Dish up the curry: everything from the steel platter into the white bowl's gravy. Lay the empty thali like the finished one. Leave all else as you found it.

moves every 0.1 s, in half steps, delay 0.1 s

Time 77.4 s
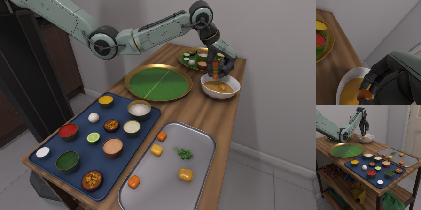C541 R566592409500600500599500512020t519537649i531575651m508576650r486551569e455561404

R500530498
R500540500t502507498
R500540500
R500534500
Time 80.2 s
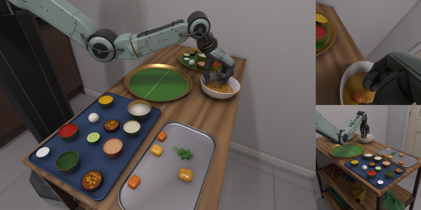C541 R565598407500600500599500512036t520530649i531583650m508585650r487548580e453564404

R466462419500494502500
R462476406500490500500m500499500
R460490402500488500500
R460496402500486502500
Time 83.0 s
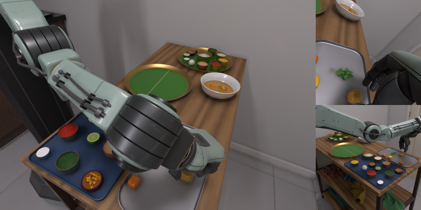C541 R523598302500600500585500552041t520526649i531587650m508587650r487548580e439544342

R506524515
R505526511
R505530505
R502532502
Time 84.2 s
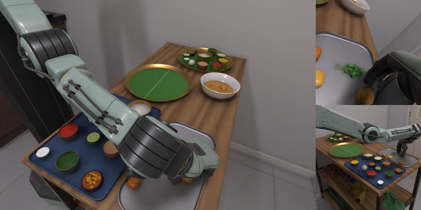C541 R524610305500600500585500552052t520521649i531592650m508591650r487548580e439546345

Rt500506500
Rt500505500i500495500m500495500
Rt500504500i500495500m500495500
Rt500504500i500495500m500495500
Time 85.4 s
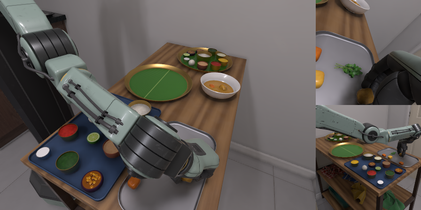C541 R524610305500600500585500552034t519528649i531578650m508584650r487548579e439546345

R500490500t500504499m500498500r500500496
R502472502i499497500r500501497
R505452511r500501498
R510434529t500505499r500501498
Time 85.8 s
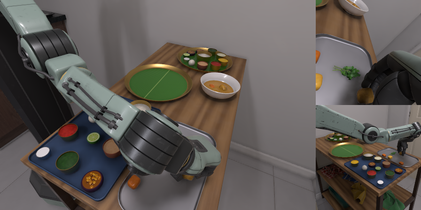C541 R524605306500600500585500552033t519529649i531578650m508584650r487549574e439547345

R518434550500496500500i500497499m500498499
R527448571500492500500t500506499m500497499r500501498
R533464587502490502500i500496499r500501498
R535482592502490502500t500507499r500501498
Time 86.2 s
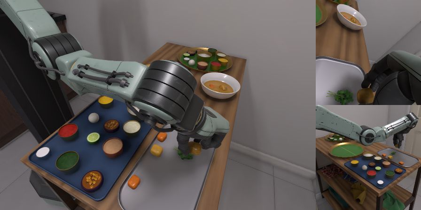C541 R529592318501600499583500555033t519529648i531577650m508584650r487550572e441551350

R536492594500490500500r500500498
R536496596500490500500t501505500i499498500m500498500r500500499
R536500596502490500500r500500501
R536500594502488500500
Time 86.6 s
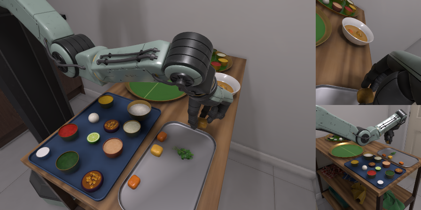C541 R537591339500600499579500561033t519529649i531578650m508584650r487550570e446555360

R536500594500488500500i500497499
R536500594500490500500
R534500595502490500500
R534498595502490500500
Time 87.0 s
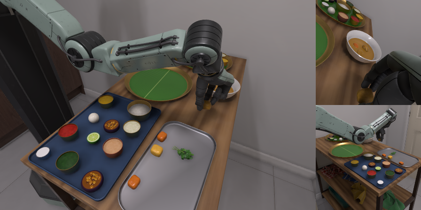C541 R545591360500600499573501568033t520529649i531578650m508584650r486551571e451556370

R536500594500490500500
R536500594500488500500
R536498594502488498500
R536500594502490498500t500505498
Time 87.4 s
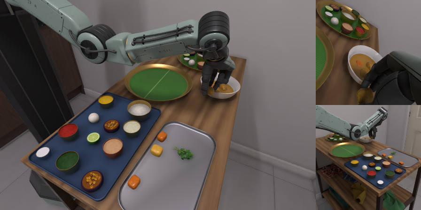C541 R553591382499600500567501574033t520529649i531578650m508584650r486551571e456553380

R533500593500492500500t500505499m500498499
R533500587500494500500t500506499m500497499
R527504573500496498500i499497499r500500499
R518506552t500507499i499496499m500497499
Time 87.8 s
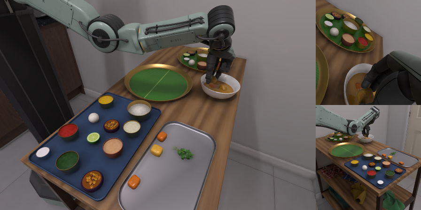C541 R560591402499600500563501578033t519529649i531577650m508584650r486551571e462548390

R510506529r500500498
Rt500505499i500497499r500500499
R500500500r500500501
R500500500502500500500
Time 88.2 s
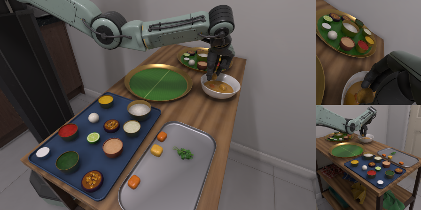C541 R562592407500600499563501578032t519529649i531577650m508583650r487551570e463547394

hold
hold
R500512498
R500524498
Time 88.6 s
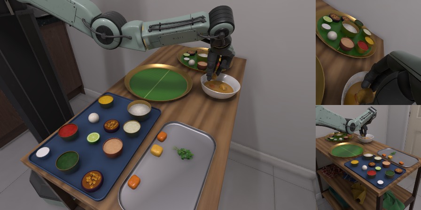C541 R562592407500600500563500578032t519529649i531577650m508583650r486551571e463547394

R500530498
R500528500
R500526500
R500520500
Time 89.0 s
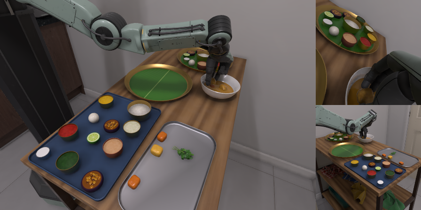C541 R562599407500600500563500578032t519529649i531577650m508583650r486551571e463548393

R500512500500500498500
hold
hold
hold
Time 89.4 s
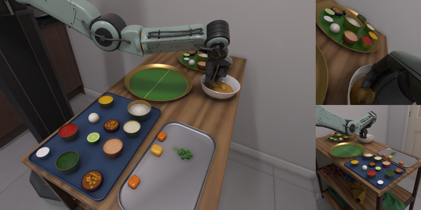C541 R563601407501600500563500578032t519529649i531577650m508583650r486551571e462549394

Rt500503500i500499500m500499500
Rt499500500i500499500m500499500
Rt500499500i500501500m500501500
hold
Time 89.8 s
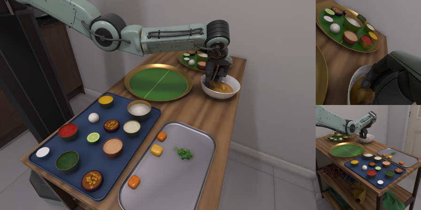C541 R563601407501600500563500578034t519528649i531577650m508584650r486551571e462549394

Rt500499500i500502500m500502500
hold
Rt500496500i500504500m500504500
Rt500497500i500508500r500499504
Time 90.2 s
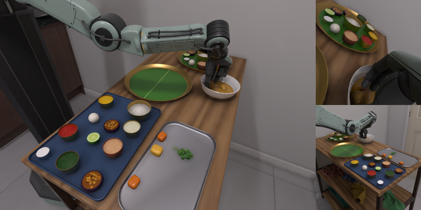C541 R563601407501600500563500578037t519526649i531579650m508586650r486551571e462549394

Rm500502500r500498506
Rt501500500m500499500r500499506
Rr500499504
hold
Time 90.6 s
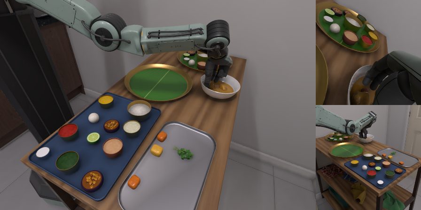C541 R563601407501600500563500578044t519524649i531587650m508588650r487549577e462549394

Rr500500502
Rr500500501
R498490498
R495470493
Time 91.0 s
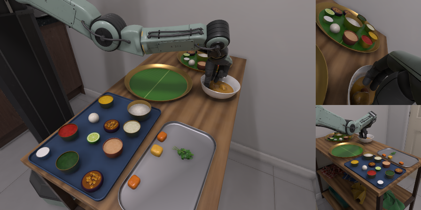C541 R562601407501600500563500578044t520524649i531587650m508587650r487549580e462549394

R485458476
R468456451
R453466431500504502500
R444478418500508502500
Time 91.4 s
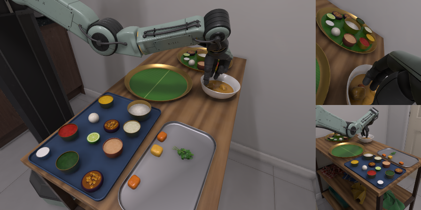C541 R558592400501600500563499578044t520524649i531587650m508587650r487548580e460551391

R441488412500510502500
R439496411500512502500
R439500411500512502500
R439502411500510502500
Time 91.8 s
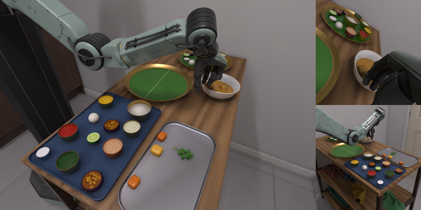C541 R544590380501600500569499572044t520524649i531587650m508587650r487548580e452561382

R439500411500510502500
R439502409500512502500
R441502408500512502500
R439500411500512502500
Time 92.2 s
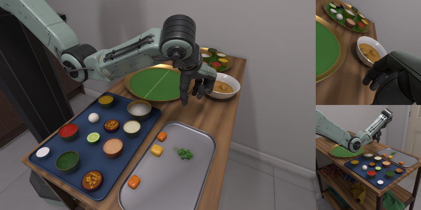C541 R531590361501600500575499566044t520524649i531587650m508587650r487548580e443567374

R439498411498512502500
R441500412498512502500
R441502412500512502500
R441502410500510502500
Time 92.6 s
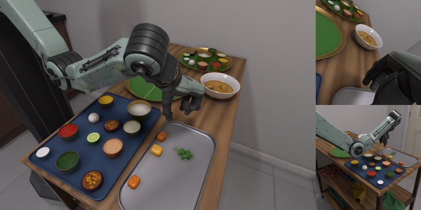C541 R518590341500600500581500558044t520524649i531587650m508587650r487548580e434570365

R441506412498510502500
R444512418498508500500
R456518435500506500500
R473524459
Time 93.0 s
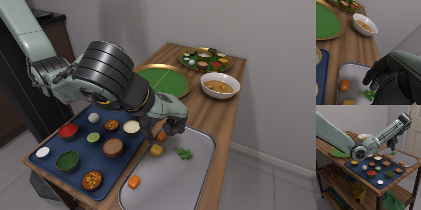C541 R505592322500600500585500553044t520524649i531587650m508587650r487548580e427570357

R487522479
R495512495
hold
hold
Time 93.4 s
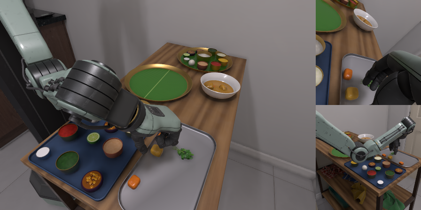C541 R502595318500600500585500552044t520524649i531587650m508587650r487548580e424571355

hold
R505508509i500501500m500501500
R508518519
R509534523
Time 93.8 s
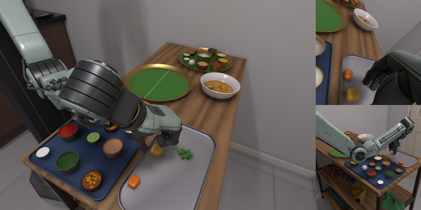C541 R503597320500600500585500552044t520524649i531588650m508588650r487548580e424571356

R509544521
R506544513
R500538504
R500530500
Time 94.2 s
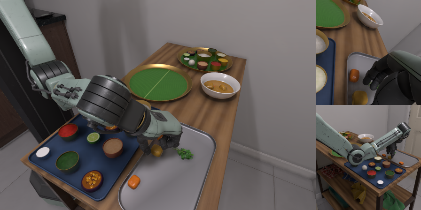C541 R504605323500600500585500552045t520524649i531588650m508588650r487548580e423575360

R500524500
R500512500
hold
hold
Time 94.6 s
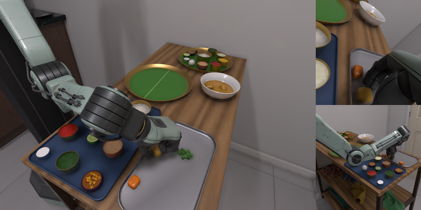C541 R504610323500600500585500552045t520524649i531588650m508588650r487548580e422576361

Rt500505500i500497500m500496500
Rt500507500i500495500m500495500
Rm500495500
Rt500506500i500495500m500495500
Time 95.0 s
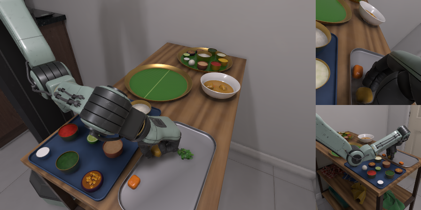C541 R504610323500600500585500552036t520529649i531584650m508584650r487548580e422576361

Rt500505500i500495500m500495500
Rt500505500i500495500m500495500
Rt500500499i499495500m500498500
Rt500504498i499499499m500499499
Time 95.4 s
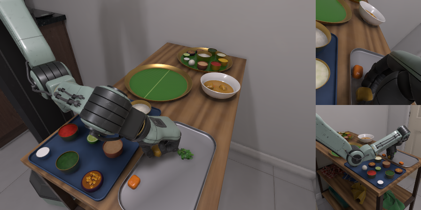C541 R504610323500600500585500552027t520533649i531580650m508579650r487548580e422576361

Rt500507498i499499499m500498499r500500497
Rt500507499m500499500r500500496
R500490502t500505500m500498500
R500472502t500504499m500498499r500500497
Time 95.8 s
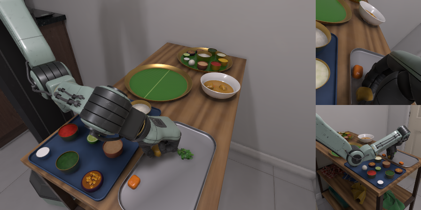C541 R504609323500600500585500552026t520535649i531580650m508580650r487549576e422576361

R509450509r500500497
R523432523
R539432542500502500500r500501498
R553448558500504500500r500501498
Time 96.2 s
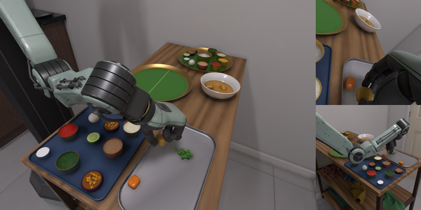C541 R508597327500600500585500552026t520535648i531580650m508579650r487549573e425574360

R563466569500504502500r500501498
R569480572500506500500i500497500
R569492574500506500500t500505499m500497499r500501499
R569498574500506498500
